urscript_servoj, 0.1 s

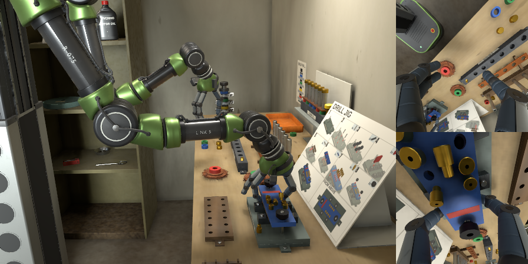R joints -10 18 71 -4 -53 -152, 631 -99 46, -4 24 -97, -97 21 9, 67, tips 0 -29 145, 12 31 148, -12 78 145. L joints 5 -1 122 -21 -86 -151, 482 297 200, 0 0 -100, 77 64 0, 78, tips 0 48 146, 12 -47 147, -12 -47 147. Torso joints 766. Base. Camera 411 -1038 531, 2 96 -29, 100 -3 -4
servoj([-0.1682, 0.3187, 1.2368, -0.0660, -0.9185, -2.6458]) # right
rq_move(120) # right
set_thumb([0.000, -0.029, 0.145]) # right
set_index([0.012, 0.031, 0.148]) # right
set_middle([-0.012, 0.078, 0.145]) # right
servoj([0.0912, -0.0179, 2.1243, -0.3719, -1.5008, -2.6274]) # left
rq_move(97) # left
set_thumb([0.000, 0.048, 0.146]) # left
set_index([0.012, -0.047, 0.147]) # left
set_middle([-0.012, -0.047, 0.147]) # left
set_torso([0.766])
set_base([0.000, 0.000, 0.0000])

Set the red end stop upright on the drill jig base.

servoj([-0.1367, 0.3085, 1.2337, 0.0234, -0.8916, -2.6868]) # right
rq_move(150) # right
set_thumb([0.000, -0.012, 0.140]) # right
set_index([0.012, 0.010, 0.142]) # right
servoj([0.0916, -0.0186, 2.1254, -0.3717, -1.5007, -2.6278]) # left
rq_move(96) # left
set_base([0.000, 0.000, -0.0001])
